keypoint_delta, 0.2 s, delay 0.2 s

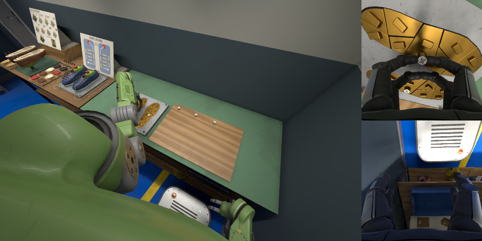R 240 849 -19, 0 100 0, -89 0 46, 126, tips 18 -74 147, 18 74 147, -18 74 147, -18 -74 147. L -314 684 587, 4 100 -4, 13 4 99, 12, tips 18 15 131, 18 -13 131, -18 -6 129, -18 5 130. Base. Head 27 54. Camera 1535, 0 82 58, 100 0 0

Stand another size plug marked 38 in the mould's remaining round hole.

R500500500500500499500500499i500500500m500500500r500500500 L500505499498500489501501513t500493496i500513492m500509494r500490494 B500500500
